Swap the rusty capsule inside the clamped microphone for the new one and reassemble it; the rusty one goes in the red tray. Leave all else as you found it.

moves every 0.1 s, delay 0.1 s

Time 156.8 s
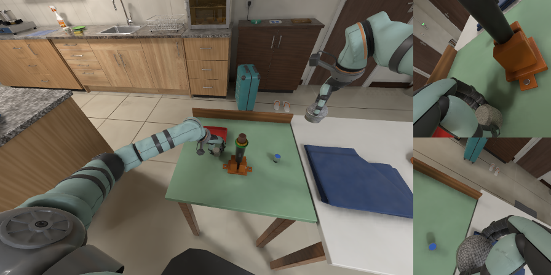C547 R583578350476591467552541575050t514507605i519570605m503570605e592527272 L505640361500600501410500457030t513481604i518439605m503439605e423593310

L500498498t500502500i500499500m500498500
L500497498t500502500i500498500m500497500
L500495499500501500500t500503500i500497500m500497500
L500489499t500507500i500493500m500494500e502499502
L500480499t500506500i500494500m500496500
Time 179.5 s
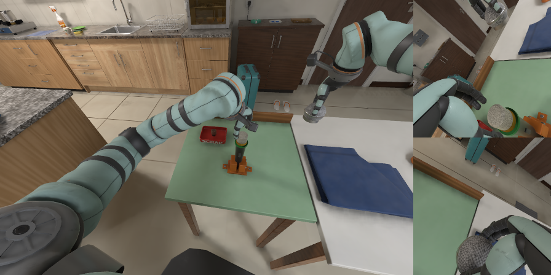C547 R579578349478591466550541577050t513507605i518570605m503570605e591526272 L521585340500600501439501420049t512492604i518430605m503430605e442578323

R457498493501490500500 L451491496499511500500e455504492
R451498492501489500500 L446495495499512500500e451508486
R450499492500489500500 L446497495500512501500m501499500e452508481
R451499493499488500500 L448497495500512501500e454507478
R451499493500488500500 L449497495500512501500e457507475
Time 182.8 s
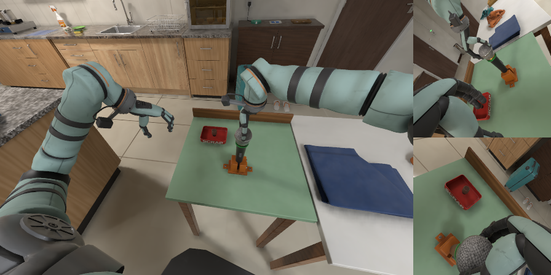C547 R527594342491591460520541589050t514507605i518569605m502569605e574532282 L460581336500600500409500458051t513492604i518430605m504429605e395585296

R504500498500541500500e495500501
R504500497500552500500e492503503
R504500496500557500500e489501503
R504500496500558500500e488500502
R503500495500558500500t501526496i499484498m501494499e488504503
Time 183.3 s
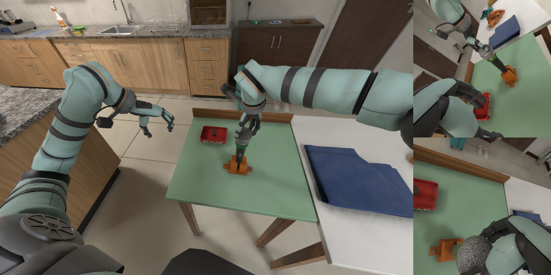C547 R527594342463591484584541537050t512506605i518569605m502569605e570532282 L460581336500600500409500458051t513492604i518430605m504429605e395585296

R502500495500558500500
R501500495500558500500
R500500495500558501500
R499500495500557501500t505526496m501493499
R499500496500558500500
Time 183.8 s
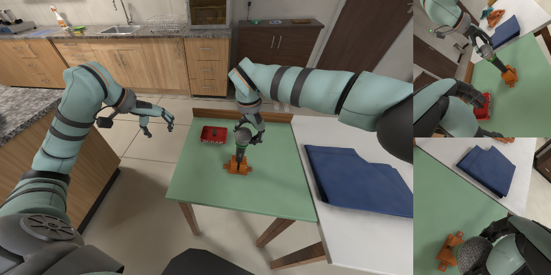C547 R527594341468591526571541443050t510507604i518569605m503570605e565535283 L460581336500600500409500458051t513492604i518430605m504429605e394585296

R498500497500558500500
R498500498500558501500
R497500499500558501500
R498500499500558501500t506525496m501491499e500517502
R498500500501558500500
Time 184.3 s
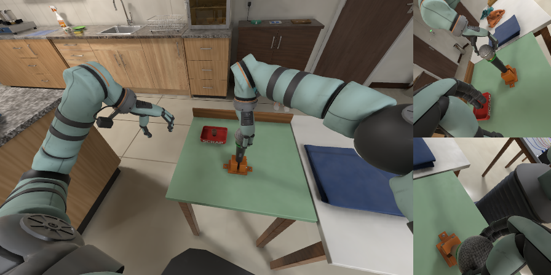C547 R527594341508591540482540410050t512507604i518570605m503570605e563541285 L460581336500600500409500458051t513492604i518430605m504429605e395585296

R498500501501558500500
R499500502501558500500
R500500502501558501500
R501500503501558501500
R501500503501556500500e510515498
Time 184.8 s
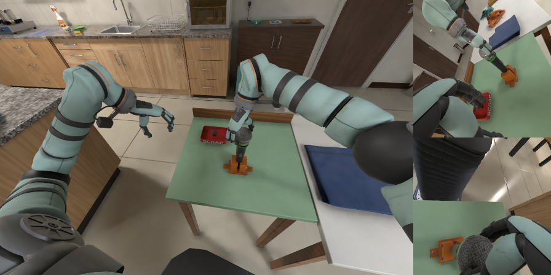C547 R526594341539591511412541474050t514508605i519570605m503570605e568548284 L460581336500600500409500458051t513492604i518430605m504429605e395585296

R502500502500547500500
R503501501500535500500t502518498i498486499m500494500
R503500500501520500500t501506500i499495500m500498500
R502500499501508500500t500499500i500501500m500501500
Rm500501500
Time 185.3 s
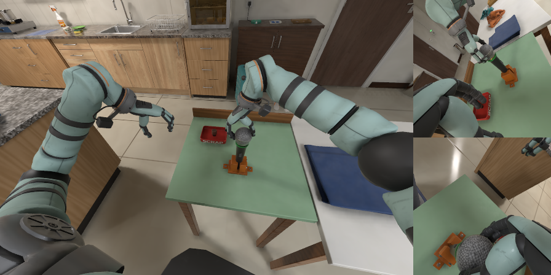C547 R526594341539592490411540524052t514506605i518572605m503571605e571552283 L460581335500600500409500458051t513492604i518430605m504429605e395585296

Rt500498500i500502500m500502500
Rt500498500i500502500m500502500
Rt500494500i500505500m500506500
Rt499494500i500507500m501507500
Rt499496500i499504500m501504500
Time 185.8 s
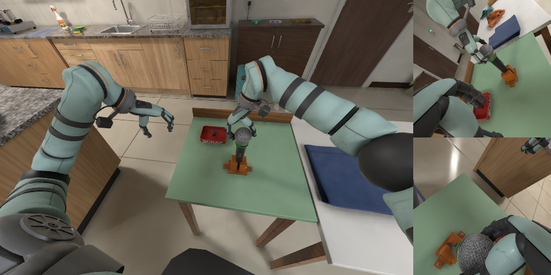C547 R526594341539591490412540524064t514501605i518577605m503577605e571552283 L460581335500600500409500458051t513492604i518430605m504429605e394585296

R500498498500497500500t499499500i499501500
R499497497500485500500
R499496495500472500500i500499500
R500497494500458500500
R501498494500447500500
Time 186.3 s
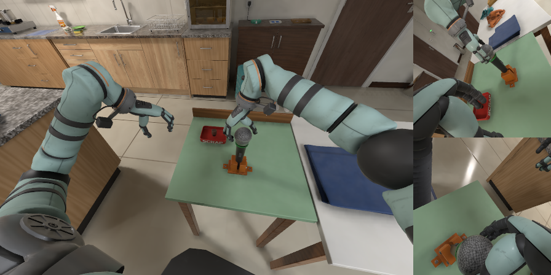C547 R526594341540591506410541487066t513500605i518578605m504578605e569549284 L460581335500600500409500458051t513492604i518430605m504429605e394585296

R502498495500443500500
R503498496500442500500
R504498497500442500500
R504499497501442500500
R504499498501442500500
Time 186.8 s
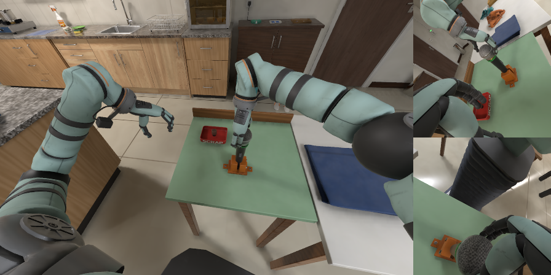C547 R526594341513591539471541414066t513500605i518578605m504578605e564541284 L460581335500600500409500458051t513492604i518430605m504429605e394585296

R505498498500442500500
R504498499500443499500e497491499
R504498500500442500500e500492499
R503499500500442500500e502490499
R502498501500442500500
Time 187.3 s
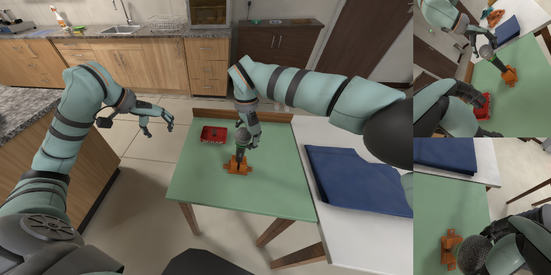C547 R527594341471591529564541435066t513500605i518578605m504578605e564535283 L460581335500600500409500458051t513492604i518430605m504429605e394585296

R502498502500443500500
R501498502500442500500
R500499502500442500500
R500499502501443500500e512501498
R499498501501443501500
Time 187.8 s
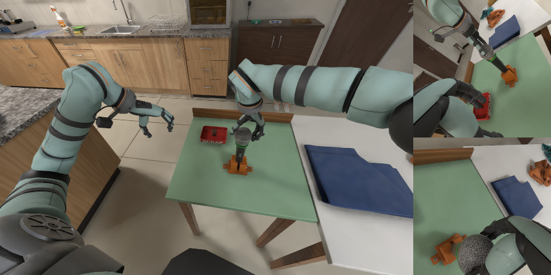C547 R527594342462591488587540528066t513500605i518578605m504578605e569531282 L460581335500600500409500458051t513492604i518430605m504429605e394585296

R499498501500445500500
R498498500500454500500
R498498499500467500500t499503500i500496500m500497500
R500498499500483500500t499508500i500491500m500491500
R501498499500497501500t500511500i500488500m500488500
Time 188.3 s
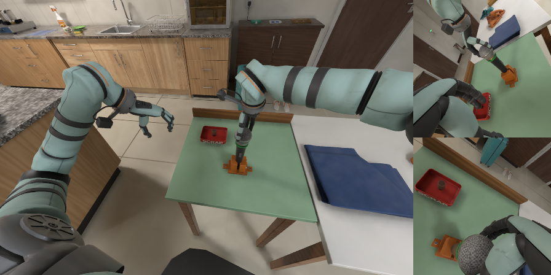C547 R526594342480591465547540579060t513503605i518575605m504575605e573531281 L460581335500600500409500458051t513492604i518430605m504429605e394585296

R501499498500514501500t500511500i500498500m500490500
R502499497500530500500t500501500i500498500m500500499
R502498495500544500500t501510500i499493500m500498499
R502498494500553500500t502520498i499486499m500494499
R502499494500556500500t502523497i499483498m500491499
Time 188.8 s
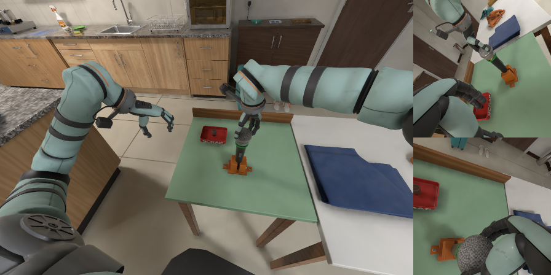C547 R527594342463591483583541538051t513509605i518572605m504573605e570531282 L460581335500600500409500458051t513492604i518430605m504429605e394585295

R501499494500558500500t502523496i499481498m500489499
R500499494500558500500t501523496i499481498e487509504
R499499494500557500500e488514505
R499499494499557500500m500489498e488513504
R498499495499557500500
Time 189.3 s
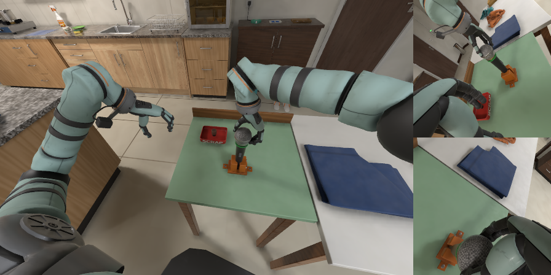C547 R527594341468591525572541444050t513508605i518571605m504571605e565535283 L460581335500600500409500458051t513492604i518430605m504429605e394585295

R497499495500557500500
R496499496501557501500
R496499497500557501500
R496499498500557500500
R496498499500557500500
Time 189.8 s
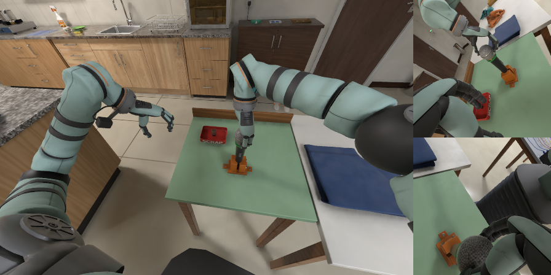C547 R526594341508591540483541410050t513508605i518571605m503571605e563541284 L460581335500600500409500458051t513492604i518430605m504429605e394585296

R496498499501556500500
R497499500501556500500e507517500
R498498501501557501500
R498498502500558501500
R499499502500558500500
